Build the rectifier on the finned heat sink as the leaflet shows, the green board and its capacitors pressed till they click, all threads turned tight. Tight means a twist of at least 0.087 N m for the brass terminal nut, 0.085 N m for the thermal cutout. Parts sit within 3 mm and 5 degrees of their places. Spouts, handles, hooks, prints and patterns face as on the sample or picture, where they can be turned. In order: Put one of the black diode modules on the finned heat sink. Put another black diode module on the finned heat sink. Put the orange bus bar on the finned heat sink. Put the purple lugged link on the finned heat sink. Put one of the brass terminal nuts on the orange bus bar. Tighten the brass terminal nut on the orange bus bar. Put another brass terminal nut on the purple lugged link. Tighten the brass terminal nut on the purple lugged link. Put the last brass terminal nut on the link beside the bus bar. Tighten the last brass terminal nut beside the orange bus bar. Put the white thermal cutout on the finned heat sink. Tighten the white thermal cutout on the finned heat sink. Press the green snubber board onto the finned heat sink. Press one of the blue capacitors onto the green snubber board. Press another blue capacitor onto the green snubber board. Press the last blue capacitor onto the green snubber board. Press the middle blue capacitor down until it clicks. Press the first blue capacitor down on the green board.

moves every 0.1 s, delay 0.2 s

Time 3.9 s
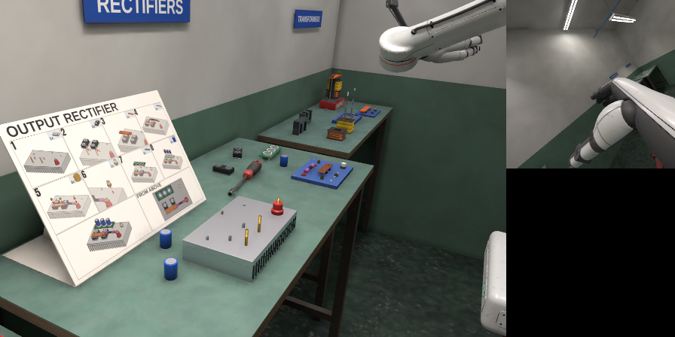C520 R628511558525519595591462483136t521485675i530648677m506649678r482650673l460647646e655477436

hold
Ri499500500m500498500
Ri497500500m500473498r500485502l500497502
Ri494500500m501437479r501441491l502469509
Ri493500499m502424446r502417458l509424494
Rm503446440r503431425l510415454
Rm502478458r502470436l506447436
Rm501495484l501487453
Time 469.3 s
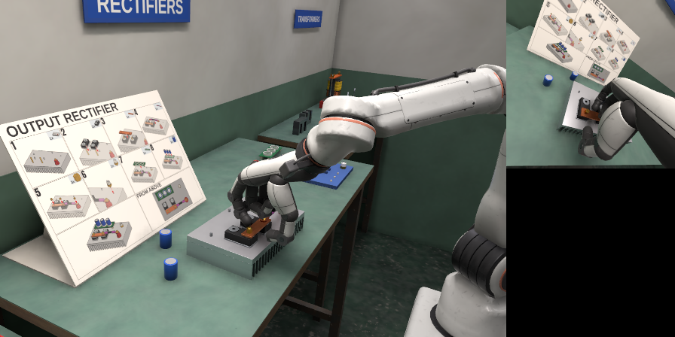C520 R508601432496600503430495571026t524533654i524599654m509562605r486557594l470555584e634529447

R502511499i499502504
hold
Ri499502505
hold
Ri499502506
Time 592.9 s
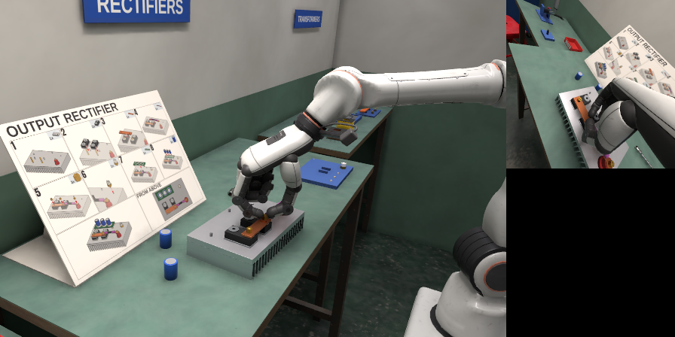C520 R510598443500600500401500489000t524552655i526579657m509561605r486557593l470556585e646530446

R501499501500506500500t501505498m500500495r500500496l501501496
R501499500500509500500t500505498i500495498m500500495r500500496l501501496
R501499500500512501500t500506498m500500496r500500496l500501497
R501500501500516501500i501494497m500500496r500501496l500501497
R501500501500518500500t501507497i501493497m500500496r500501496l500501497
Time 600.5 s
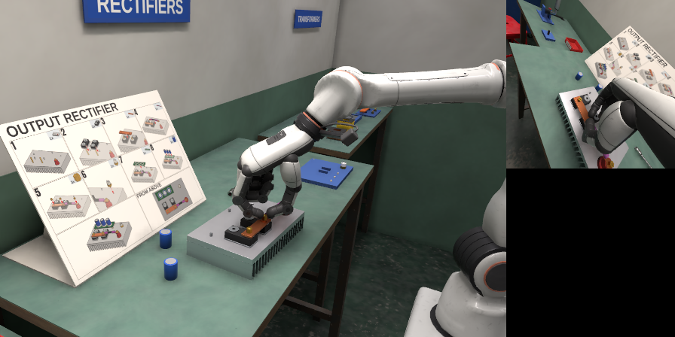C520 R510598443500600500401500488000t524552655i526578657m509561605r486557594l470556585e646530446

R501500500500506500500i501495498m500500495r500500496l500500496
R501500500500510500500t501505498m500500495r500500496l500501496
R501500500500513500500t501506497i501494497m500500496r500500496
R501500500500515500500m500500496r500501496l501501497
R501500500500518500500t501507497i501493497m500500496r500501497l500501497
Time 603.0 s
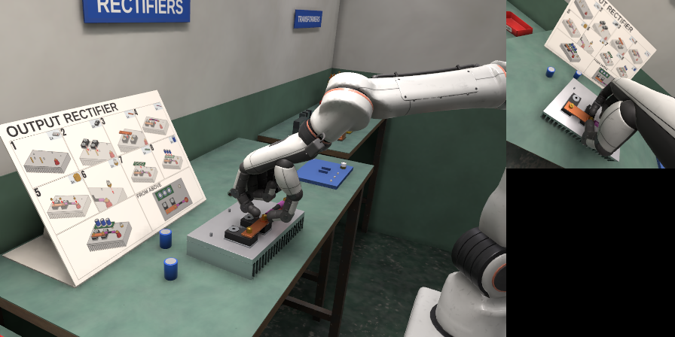C520 R511599443502600500409501541003t524549655i525585657m509561598r486558586l469557578e644529449

R501499501499479501500m499501503
R501498501499480501500r500500503l500500502
R501498501500483501500r500501502l501500502
R500499501500486501500r500501502l501500502
R500500501499489501500i500499500m500500501r500501502l500500502
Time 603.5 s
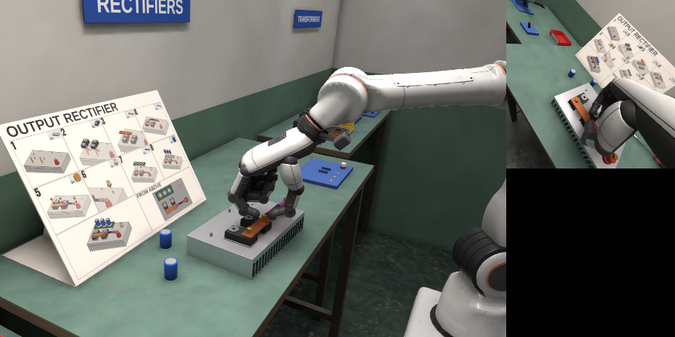C520 R511598443501600500400501502004t524548655i525586657m509562604r486556592l469557581e647530447

R500499501499492500500l500499502
hold
Rl501499501
hold
Rl501500501
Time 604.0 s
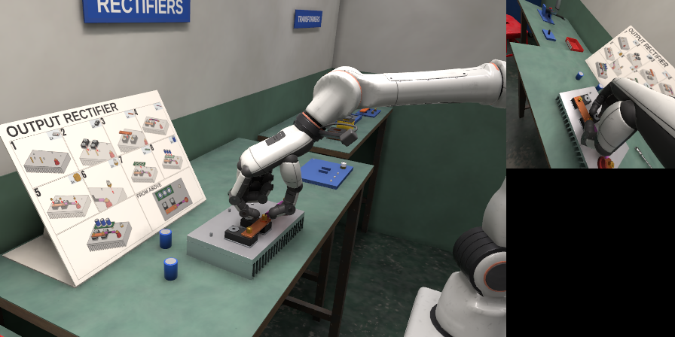C520 R510598443501600500401501488004t524548655i525586657m509561605r486557594l470556584e646530446

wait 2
R501500501500499500500t500505500i500495500
R502500501500498500500
R502500501500500500500i501494500
R501499501500502500500t500503500i501494499
R500499500500504500500t500503500i501494499
R501499500500506501500t500503500i500500499
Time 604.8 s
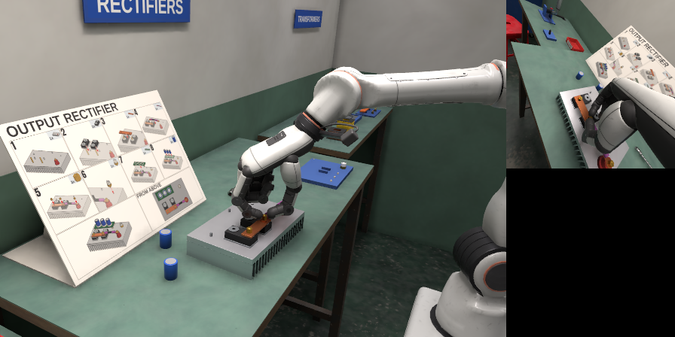C520 R511598443501600500401501487000t524553655i526581657m509561605r486557594l470556585e646530446

R501499501500509501500t500500499i500498499
R501500501500513500500t501503498i500496498m500500498r500501497l500500498
R501500500500516500500m500499495r500500496l500500496
R501500500500518500500t501504498i501494498r500500496
R501500500500520500500i501494497m500500495r500500496l501501496
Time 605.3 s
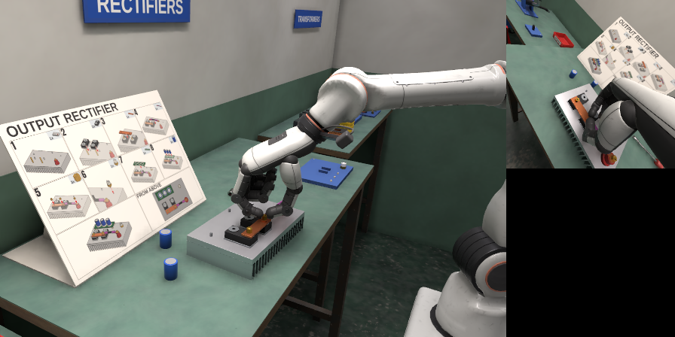C520 R511598443500600500400500505000t524554655i526579657m509561604r486557593l470556583e648530447

R501500500500522500500t501505497m500500495r500500496l501501496
R501501500500524500500t501506497i501493497r500500496
R501500500500527499500t501507497m500500496r500501496l500501497
R501500500500532499500i501492496m500500496r499501496l500501497
R501500500501535500500
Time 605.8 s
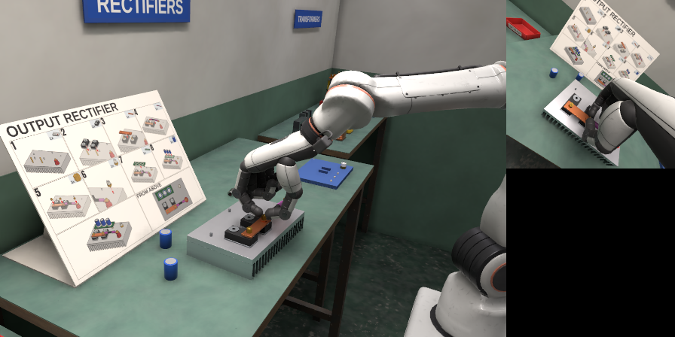C520 R511598443500600499410500544000t524553654i526579657m509561596r486557586l470557577e646530449

R501500500501534500500m500501496r499501497l500501497
R501500500500531499500t501505497i501494497m500501498r500501498
R500500499500524499500t500502499i500498499m500500501r501500500l501500500
R500500499500516499500t500499500i500501500r500499502l500499502
R501500500500503498500i500502500
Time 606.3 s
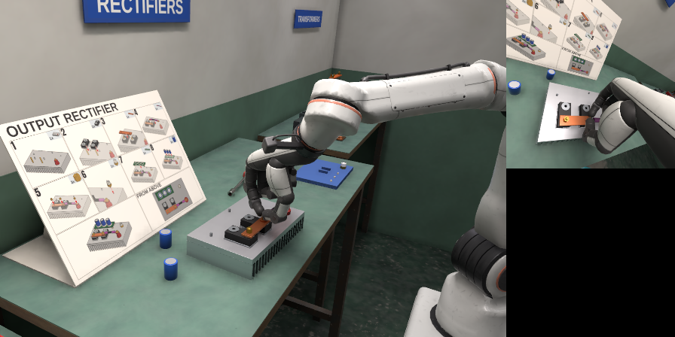C520 R511598443499600500451500587000t524553655i526579657m509562591r486558581l469559573e633529447

R501501501500490498500t501497500i500502500l500500501
R501500501500480499500t500497500i499503500
R501499501500473500500t500497500i499504500m500500503r500500503l501500502
R502498501500467500500r500500505l501498505
R502499501499464501500m500500509r500500506l501498505
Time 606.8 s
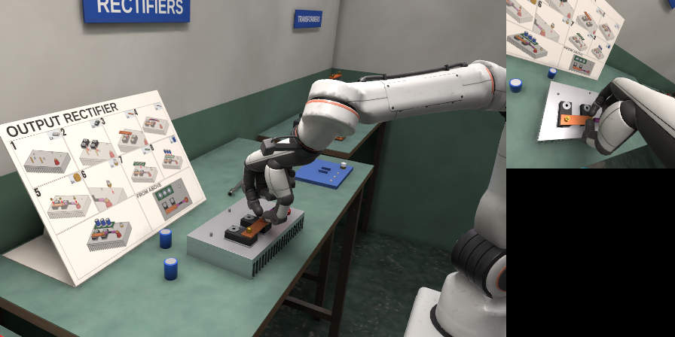C520 R511599443501600500442500581000t524550655i525582657m509561593r486557584l469558575e632529447

R501499501499467501500i500500499r500500506l501499505
R501499501499471501500m500501507r500500503l501499503
R501498501500475501500m500500503r500500503l500500503
R501498501500476501500t500499500i500501500m500501503r500500502l500500502
R501499501499479501500
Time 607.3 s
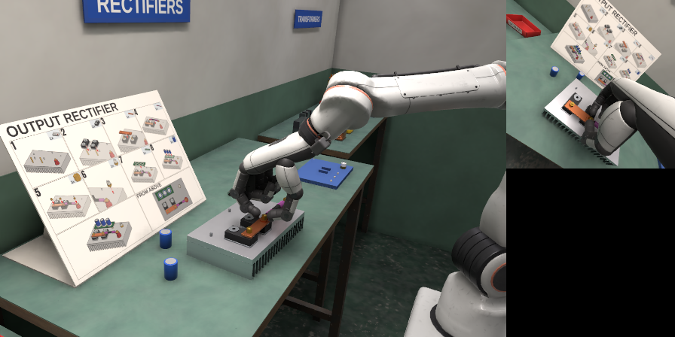C520 R511599443501600500406501535002t524549655i525584657m509561603r486557592l470555583e645530449

R501499501499480501500
R501499501499483501500
R500499500499486501500
R500499500499489500500
R501499501499493500500
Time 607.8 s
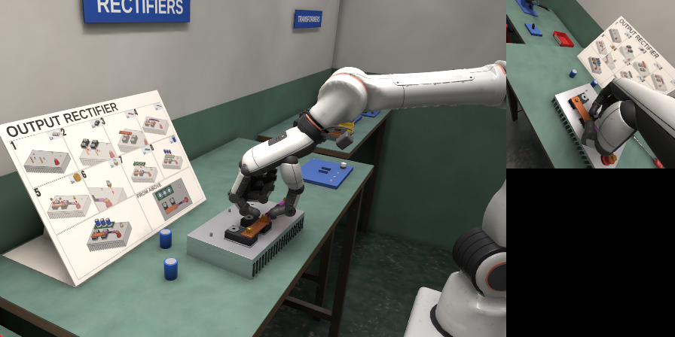C520 R511598443500600501400500499004t524548655i525586657m509562605r486557593l470556584e647530447

hold
R501500501500499500500
hold
hold
R501499500
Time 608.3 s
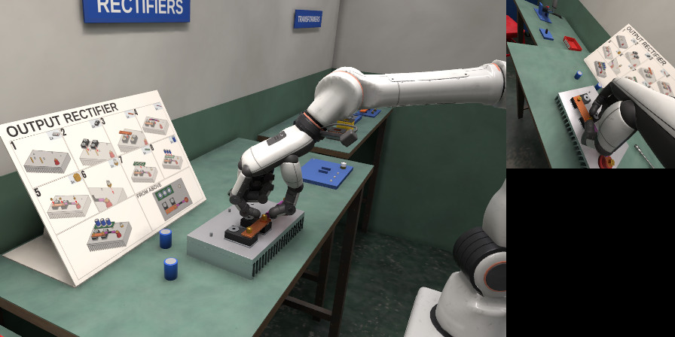C520 R511598443500600500401500490004t524548655i525586657m509562605r486557593l470556584e647530446

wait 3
R500499500500499500500t500505500i500495500
hold
Rt500505500i500495500
R501500500500501500500t501503500i501495500
R501500500500504500500t501503500i501495500
R500500500500506501500t500498500i500498500
